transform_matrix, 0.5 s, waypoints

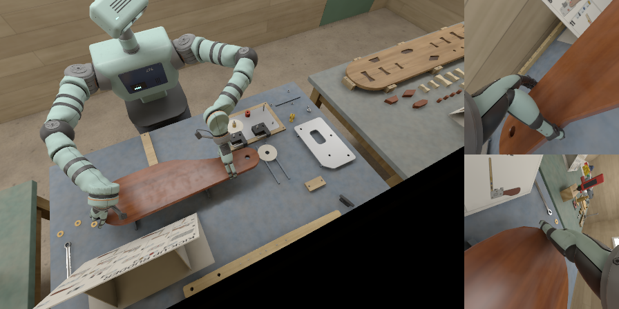R 619 -281 68, -29 18 -94, 1 -98 -19, 0, tips 54 81 67, 19 68 88, 4 71 93. L 638 171 89, -1 1 -100, -100 -1 1, 81, tips 13 10 102, 17 -96 99, 3 -97 99. Base. Camera 1025 45 845, -48 19 -85, 41 91 -3
right matrix: 0.956 0.008 -0.294 0.619 0.063 -0.982 0.178 -0.281 -0.288 -0.188 -0.939 0.068; gripper: 0.000; thumb: 0.054 0.081 0.067; index: 0.019 0.068 0.088; middle: 0.004 0.071 0.093
left matrix: 0.007 -1.000 -0.008 0.638 -1.000 -0.007 0.007 0.171 -0.007 0.008 -1.000 0.089; gripper: 0.081; thumb: 0.013 0.010 0.102; index: 0.017 -0.096 0.099; middle: 0.003 -0.097 0.099
base: 0.000 0.000 0.000

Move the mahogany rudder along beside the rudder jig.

right matrix: 0.955 0.014 -0.296 0.615 0.064 -0.985 0.159 -0.275 -0.289 -0.171 -0.942 0.074; thumb: 0.054 0.080 0.067; index: 0.019 0.066 0.087; middle: 0.004 0.070 0.094
left matrix: 0.013 -1.000 0.007 0.634 -1.000 -0.013 0.001 0.177 -0.001 -0.008 -1.000 0.093; thumb: 0.016 -0.012 0.105; index: 0.017 -0.081 0.103; middle: 0.003 -0.090 0.101
base: -0.073 0.103 0.005
